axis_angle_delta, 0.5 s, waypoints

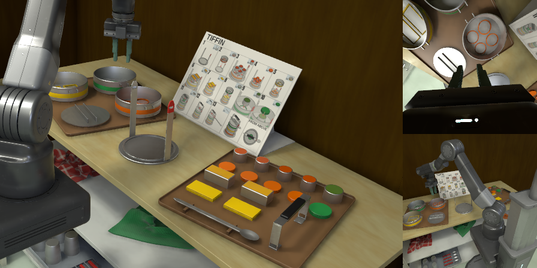R 574 308 962, 0 0 -100, 70 -72 0, 30. Base. Camera -431 -1011 1552, 65 60 -46, 71 -69 10

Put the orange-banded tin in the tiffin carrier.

position: -0.5 0.6 -7.5; rotation: 0.01 -0.01 1.00 32.4; gripper: 2.5
base: 0.0 0.0 0.0
